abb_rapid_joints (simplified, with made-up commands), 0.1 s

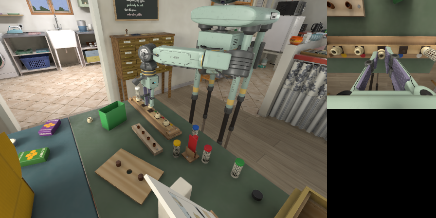R joints -50 106 81 119 72 90 -59, 628 -85 81, 0 0 -100, -19 -98 0, 18. Torso joints 594. Camera 1077 440 472, -61 -58 -53, -70 72 1
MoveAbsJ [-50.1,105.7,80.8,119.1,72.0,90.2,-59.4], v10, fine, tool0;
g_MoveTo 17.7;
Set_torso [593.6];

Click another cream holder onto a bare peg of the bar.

MoveAbsJ [-50.1,105.6,81.1,119.2,72.3,90.0,-59.6], v20, fine, tool0;
g_MoveTo 9.6;
